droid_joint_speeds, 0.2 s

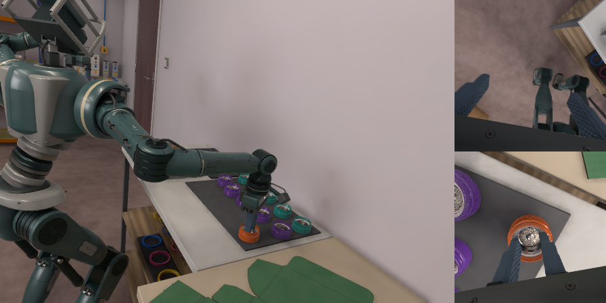R joints 106 121 -105 84 -98 89 -127, 146 -696 39, -1 0 -100, -100 -1 1, 27. L joints 140 64 -110 111 119 -107 47, 358 302 301, 0 0 -100, 0 -100 0, 110. Torso joints 317. Base. Camera -597 -900 499, 88 37 -30, 43 -89 15

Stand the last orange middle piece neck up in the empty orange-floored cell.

[-0.17, 0.00, 0.48, 0.11, 0.05, 0.34, 0.05, 0.70, 0.00, 0.02, 0.00, 0.00, 0.00, 0.00, -0.01, 0.00, -0.001, 0.000, 0.000, 0.00]
